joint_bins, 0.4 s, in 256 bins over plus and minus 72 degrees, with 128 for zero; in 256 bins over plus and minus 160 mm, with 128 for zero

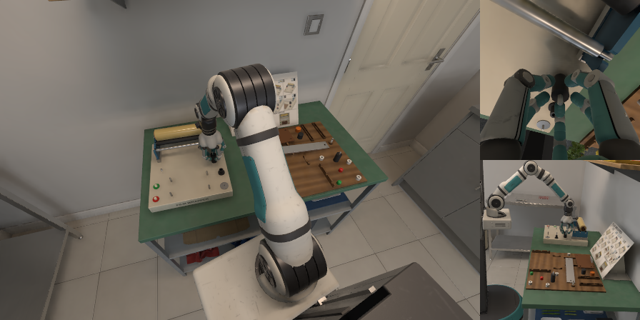R joints 2 37 97 0 47 130, 624 -16 102, 0 0 -100, -66 -75 0, 35, tips 0 -26 147, 24 -8 146, 15 21 146, -16 21 146, -23 -8 146. Torso joints 697. Base. Camera 11 152 819, 57 -29 -77, -45 -89 0

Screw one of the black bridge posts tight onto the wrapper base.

128 128 128 128 128 48 61 128 128 128 127 129 128 128 127 128 129 127 128 129 129 128 128 128 128 128
